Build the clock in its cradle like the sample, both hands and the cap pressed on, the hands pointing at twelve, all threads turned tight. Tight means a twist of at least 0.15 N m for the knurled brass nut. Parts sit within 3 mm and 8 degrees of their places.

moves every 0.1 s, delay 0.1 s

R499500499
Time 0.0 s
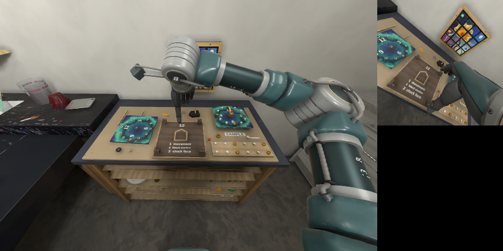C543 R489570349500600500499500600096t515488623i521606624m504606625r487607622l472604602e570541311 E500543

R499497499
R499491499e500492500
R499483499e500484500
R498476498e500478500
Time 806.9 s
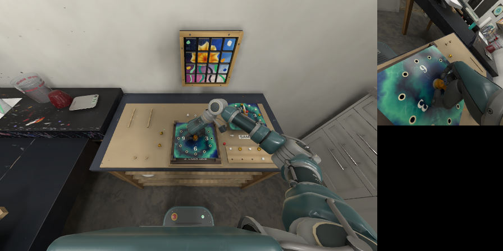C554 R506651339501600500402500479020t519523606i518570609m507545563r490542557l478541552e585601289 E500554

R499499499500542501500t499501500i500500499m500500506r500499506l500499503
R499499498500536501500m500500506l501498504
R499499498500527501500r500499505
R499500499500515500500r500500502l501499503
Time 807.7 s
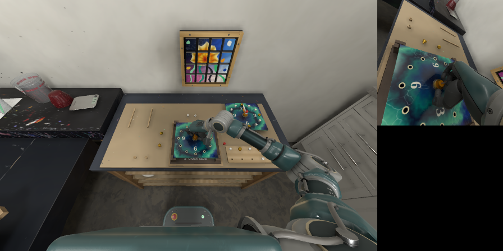C554 R506651340500600500413500548018t517524606i517570608m507544574r490540566l479539559e593604279 E500554

R499500499
Rt500503500i500497500
Rt500505500i500495500
R499500499500499500500
Ri500495500
R499500499500499500500t500498500i500499500
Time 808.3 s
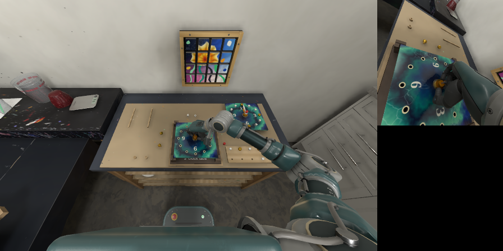C554 R506651340500600500412500548012t517527607i517566608m507544574r490540566l479539559e593604279 E500554

R499500499500499499500t500501498i501496498m500500499r500500499l500501499
R499500499500498499500m500500497r500500497l500501498
R499500499500494500500t500503499i501496499l500500498
R499500499500489500500t500504499m500500497r500500497l500500497
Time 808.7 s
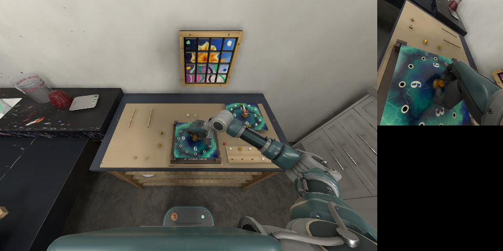C554 R506651340500600500410500544012t517527606i518565607m507544571r490540564l479539558e593604279 E500554

R499500499500480500500m500500497r500500497
R498500499500471500500t500503499i500495498m500500497r500500497l501501498
R498500500500466500500t500504499i500494498m500500497r500500497l501501498
R498500500500465500500t500504498i501494497m500500497r500501497l501501498
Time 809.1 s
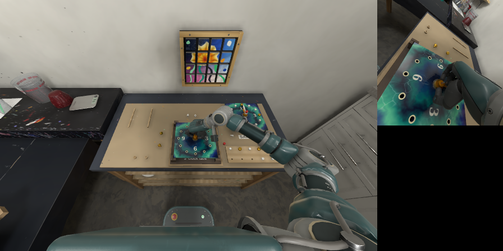C554 R506651340500600500400500509012t518528606i517565608m507544568r490540560l479540555e590601285 E500554

R498501499501466500500t500505498i501493497m500500497l500501498
R498501499501466500500t500506497i501492496m500500497r500501498l500500498
R498501499500466500500t500507497i502491496m500501498r500501498l500501498
R498501499500466499500t500508497i502490496m500501498
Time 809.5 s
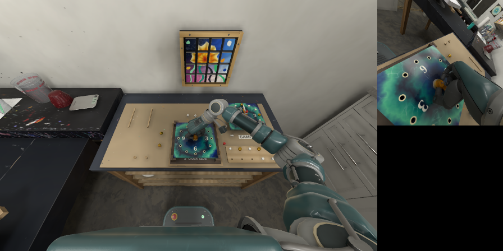C554 R505651340499600500408500462012t518528606i517565608m507544564r490541558l478541552e582600293 E500554

R498501499500471499500r500501499l500501499
R498501499500478500500r500501499
R498501499500488500500
hold
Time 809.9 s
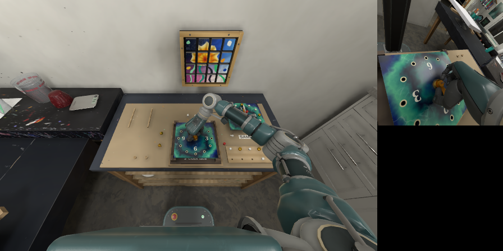C554 R505651339499600500424499435012t518528606i518565608m507545563r490542556l478542551e577599298 E500554

hold
R499500499500500500500
hold
hold
hold
R499500499
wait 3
Rr499501499
Rt500504498i500495498r500501500
R499501499500501499500t500499500i500500501r500499500
R499501499500502499500i500501500r500499500
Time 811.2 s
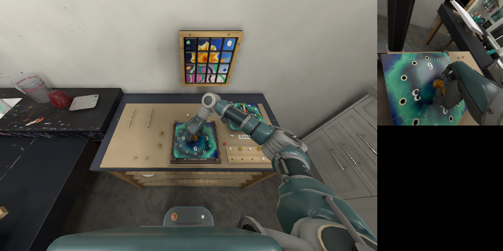C554 R505651339499600500425499434012t518528607i518565608m507545563r490543556l478542551e576599298 E500554

R499501499500503500500t500498500i500502500
R499501499500507500500t500497500i500503500
R500500499500513500500t500496501i500504500
R500499499500526500500t500497500m500500501r500500501
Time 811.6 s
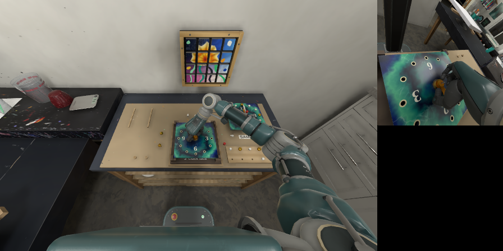C554 R505651339500600500421500438015t518525606i518567608m507545563r490542556l478542551e577599297 E500554

R501500499501537500500t499500500m500499505r500500503l500499501
R501499499500542500500m500498507r500499503l501498505
R501499499500543500500m500499507r500499506l500498504
R500499500500543500500m500500506l501499505
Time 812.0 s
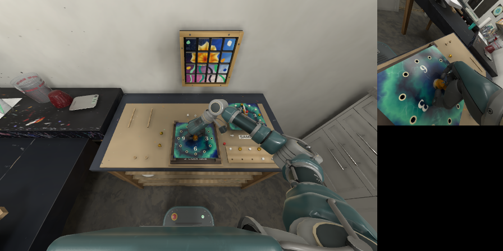C554 R506651339500600500402500479018t517523607i518570608m507543567r490541559l478541553e585601289 E500554

R499500499500542500500l500499504
R499499498500536501500m500500503r500500502l501499504
R499499498500527501500r500500502l500500502
R500499499500515500500r500500502
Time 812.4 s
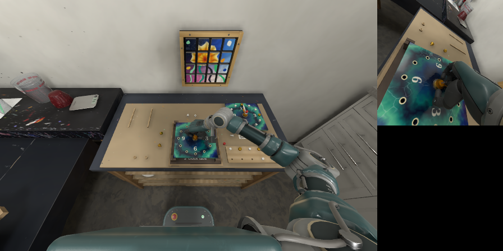C554 R506651339500600500408500540018t517524607i518570608m507543574r490540564l479539559e593604279 E500554

R499500499500506500500r500500502
hold
hold
hold
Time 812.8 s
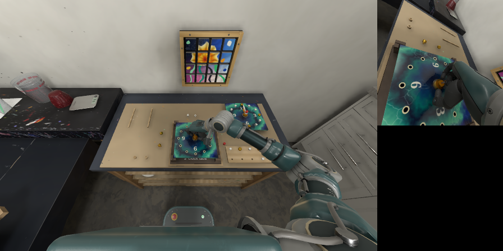C554 R506651340499600500413500549017t517524607i518570608m507543574r490540566l478539559e593604279 E500554

R499500499t501505500i500494500
R499500499500499499500
R499500499500498499500i500494500
Rt500499499i500499499
R499500499500499500500t500501499i501496498m500500499r500500499
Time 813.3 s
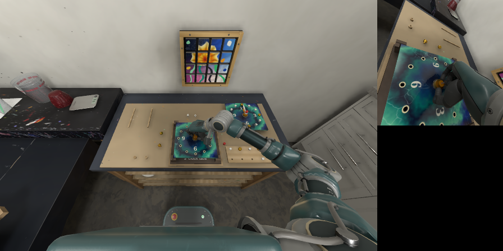C554 R506651339500600500412500547012t517527607i517565609m507543574r490540566l478539559e593604279 E500554

R499500499500498500500t500505497i501493496m500500497r500500497l501500497
R499500499500494500500t501508497i502490496
R499500499500489500500m500500497r500500497
R499500499500480500500t500509497i502489495m500500497r500500497l501500498
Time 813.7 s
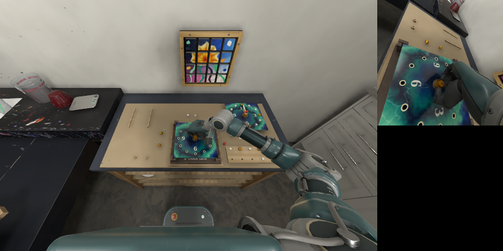C554 R506651340500600500408500540011t518528606i518565608m507543571r490540563l479539557e592603280 E500554

R498500499500472500500m500500497r500500497l500500498
R498500499501467500500m500500497r500500497l500500498
R498500499501465500500m500500497r500500497l500500498
R498500499500465500500
